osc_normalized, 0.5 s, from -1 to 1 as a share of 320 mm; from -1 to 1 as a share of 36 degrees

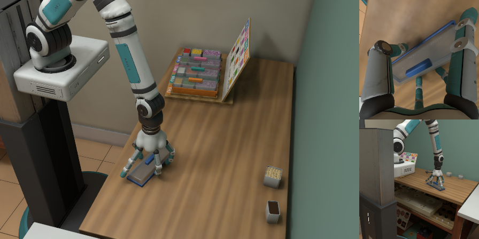R 468 -124 24, 0 0 -100, 96 -26 0, 85, tips 0 -50 147, 106 -34 135, 30 41 147, -30 41 147, -113 -37 129. Base. Camera 810 -951 954, -22 74 -64, 95 30 2

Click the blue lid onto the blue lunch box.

[0.000, 0.000, 0.000, 0.000, 0.000, 0.000, 0.35, 0.000, 0.032, 0.000, 0.003, -0.002, -0.004, -0.028, -0.037, 0.000, 0.028, -0.036, 0.000, 0.000, 0.000, 0.000, 0.000, 0.000, 0.000]
